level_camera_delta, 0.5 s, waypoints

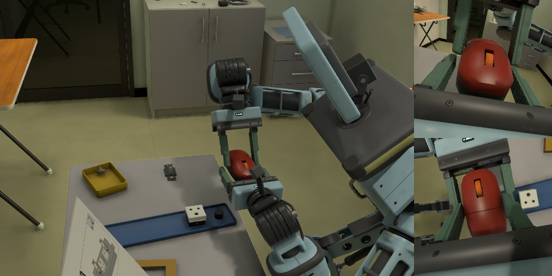R 96 566 922, 14 86 -49, -96 -1 -28, 60. L 97 596 923, -29 0 96, 96 1 29, 80. Camera 734, 1 48 88, 100 -3 0

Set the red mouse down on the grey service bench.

R500500500500500500490 L506502480500500500500
